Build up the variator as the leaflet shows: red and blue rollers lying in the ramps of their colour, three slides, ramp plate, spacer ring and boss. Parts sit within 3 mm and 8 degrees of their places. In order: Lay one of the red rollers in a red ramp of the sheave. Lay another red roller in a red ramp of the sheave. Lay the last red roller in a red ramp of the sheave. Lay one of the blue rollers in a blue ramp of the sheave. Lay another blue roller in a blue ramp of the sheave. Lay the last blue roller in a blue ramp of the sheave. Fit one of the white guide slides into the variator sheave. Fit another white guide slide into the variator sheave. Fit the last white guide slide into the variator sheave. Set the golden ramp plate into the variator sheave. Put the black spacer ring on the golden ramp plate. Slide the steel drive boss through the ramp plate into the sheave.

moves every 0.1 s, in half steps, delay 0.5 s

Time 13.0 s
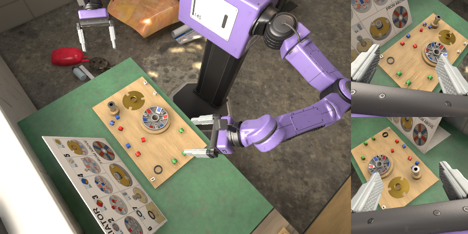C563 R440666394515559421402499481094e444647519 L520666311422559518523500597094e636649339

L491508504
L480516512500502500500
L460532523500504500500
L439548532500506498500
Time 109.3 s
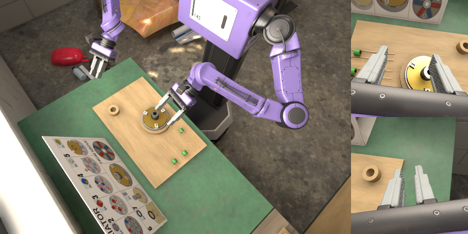C563 R426705394461564434414500552021e442654513 L499699345436561453441500581070e610677337

hold
hold
hold
hold
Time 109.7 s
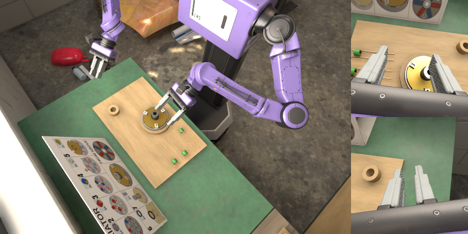C563 R426706394461564434414500551021e441654513 L499699345436561453441500581070e610677337

done
